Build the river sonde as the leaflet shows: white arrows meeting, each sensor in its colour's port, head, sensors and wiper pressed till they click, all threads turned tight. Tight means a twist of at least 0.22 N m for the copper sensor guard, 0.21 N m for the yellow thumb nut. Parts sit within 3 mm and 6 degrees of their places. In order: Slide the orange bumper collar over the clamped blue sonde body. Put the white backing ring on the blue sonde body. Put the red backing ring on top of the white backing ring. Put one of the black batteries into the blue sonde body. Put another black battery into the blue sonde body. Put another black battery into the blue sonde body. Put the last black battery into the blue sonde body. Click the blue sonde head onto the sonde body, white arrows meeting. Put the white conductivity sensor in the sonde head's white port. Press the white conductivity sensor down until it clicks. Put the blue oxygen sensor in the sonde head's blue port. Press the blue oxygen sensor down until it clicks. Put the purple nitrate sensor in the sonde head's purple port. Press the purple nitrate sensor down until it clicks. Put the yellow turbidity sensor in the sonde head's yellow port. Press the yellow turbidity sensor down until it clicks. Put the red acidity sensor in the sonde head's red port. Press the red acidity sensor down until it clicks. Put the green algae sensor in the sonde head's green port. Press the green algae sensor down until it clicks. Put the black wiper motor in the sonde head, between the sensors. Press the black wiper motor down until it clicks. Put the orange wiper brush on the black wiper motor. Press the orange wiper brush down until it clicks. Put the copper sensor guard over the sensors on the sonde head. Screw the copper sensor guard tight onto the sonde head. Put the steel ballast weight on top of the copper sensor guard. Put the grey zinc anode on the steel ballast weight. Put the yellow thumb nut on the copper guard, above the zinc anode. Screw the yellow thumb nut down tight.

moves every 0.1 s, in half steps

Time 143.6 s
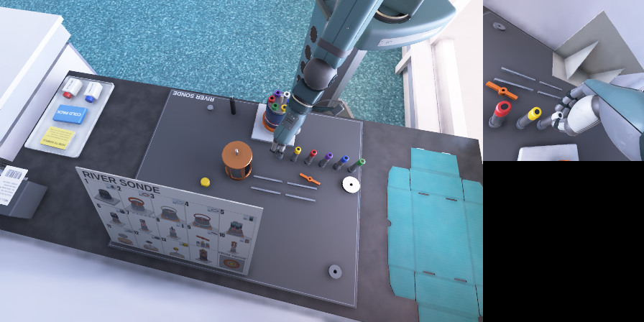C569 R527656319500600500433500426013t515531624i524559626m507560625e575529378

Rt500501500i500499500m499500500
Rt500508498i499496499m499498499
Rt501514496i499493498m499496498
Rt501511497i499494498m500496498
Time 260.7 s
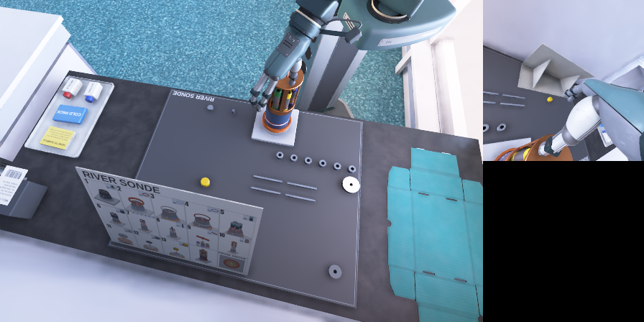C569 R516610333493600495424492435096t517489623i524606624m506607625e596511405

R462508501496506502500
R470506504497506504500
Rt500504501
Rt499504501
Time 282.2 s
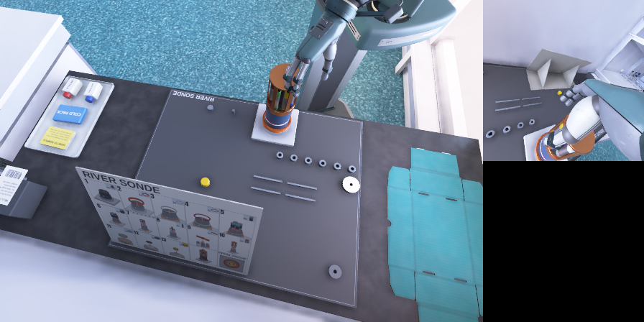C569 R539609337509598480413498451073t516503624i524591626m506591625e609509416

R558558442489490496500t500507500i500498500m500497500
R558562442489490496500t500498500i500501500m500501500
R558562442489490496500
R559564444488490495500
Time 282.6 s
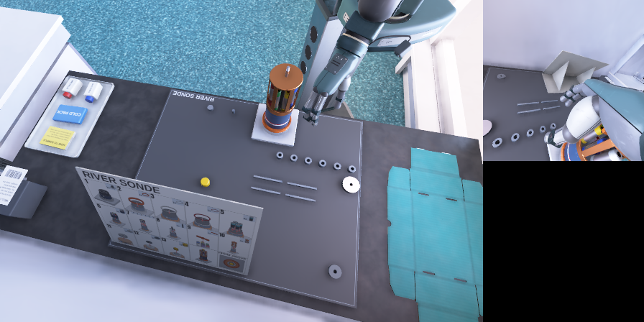C569 R551622324512596474417496445070t515505625i524590626m506590625e602510406

R559566444488492495500
R557566445488492495500
R556568447488492495500
R556570447489492496500
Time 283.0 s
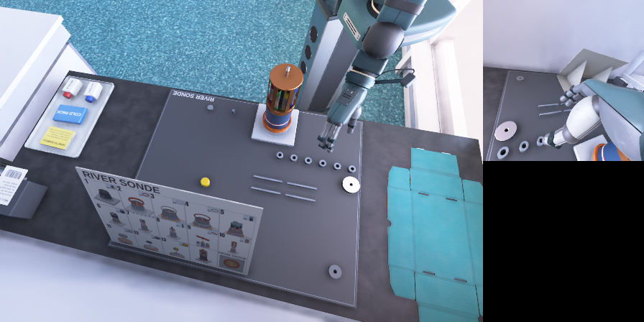C569 R562636313518593468420494440072t515503625i524590626m506590625e596515390

R555570448491492496500
R555568448490492494500
R553570449488492495500
R551568450488494495500
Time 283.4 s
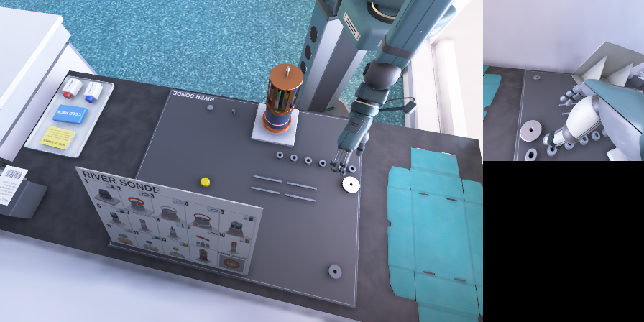C569 R574651301523590462424492436072t515503625i524590626m506590625e593525372

R544564458490494494500
R535556467493496495500
R524544477
R515534486496498497500
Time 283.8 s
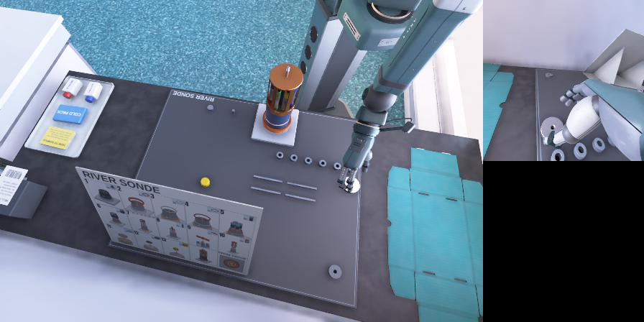C569 R581663294527587459426492434072t515503625i524590626m507590625e593536359

R507520496
hold
R500500500
hold
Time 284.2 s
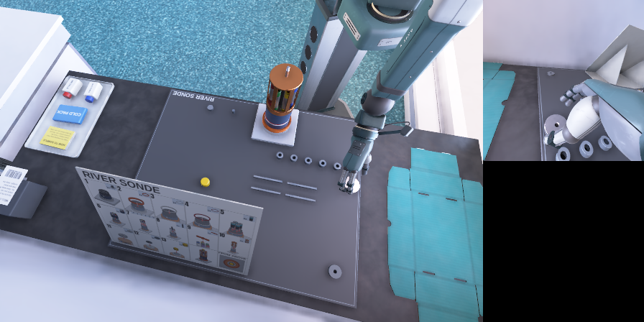C569 R582665293528586458426492433072t515503625i524590626m506590625e593538356

R499502498
R496512497
R493524495
R494530496500500500500
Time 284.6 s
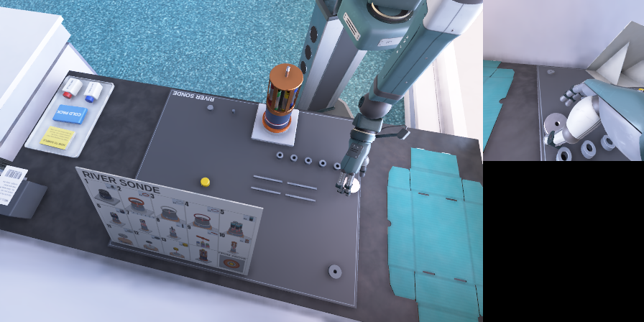C569 R582669292528586458426492434072t515503625i524590626m507590625e592541355

R497528499
R498522501
R497516499
R492508493500502500500
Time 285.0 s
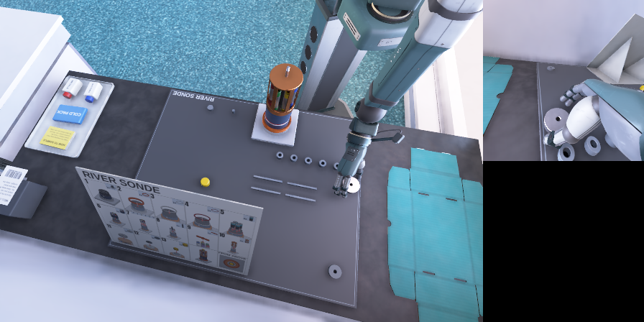C569 R581673292527586458426492434073t516502625i524590626m507590625e591545352

R485502487
R478502482500504500500t499501500
R478500482t499502500
R480500483498502501500t498505500
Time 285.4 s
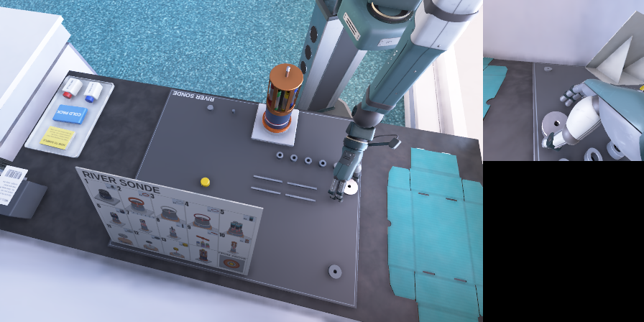C569 R577673288527586458424492435076t515500624i524590626m506590625e590546351

R484500486501500502500t499506500
R492500493508492507500t499507500
R499500498516482514500t499507500
R505498502520478517500t498507500
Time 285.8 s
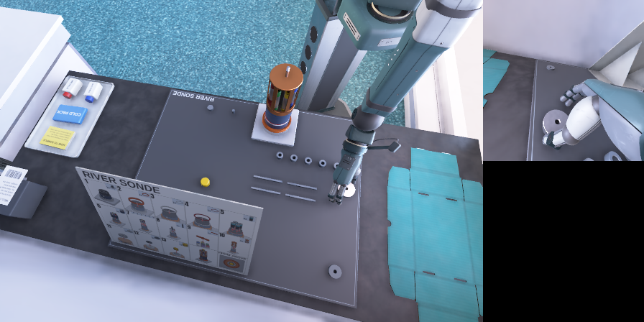C569 R576674287524591467430492429072t517503624i524590626m506590625e589545352

R507498501518476518500
R506500499518476518500
R506500499517476516500t498502500
R504500498515476517500t498501500
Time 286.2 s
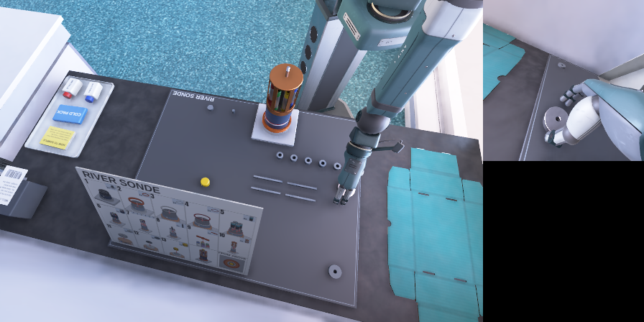C569 R577674288516597483445494416068t515507624i524590626m506590625e591543353

R503500496513474518500t498499500
R503500496512474516500t498498500
R503500496512476516500
R503500496511474517500t499498500
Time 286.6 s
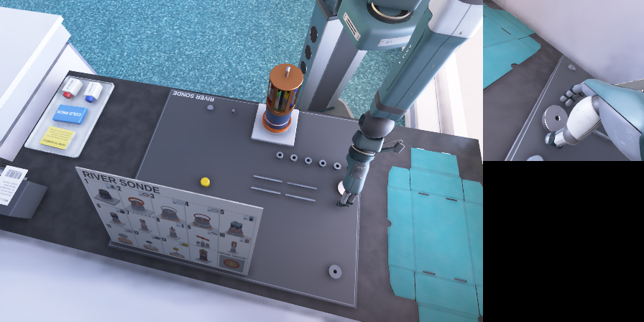C569 R577674288505600495463497407070t513505624i524590626m507590625e592542354

R504502498510476515500t501498500
R502502499506486508500
R502500499
Rt501499500
R500500500500500500500
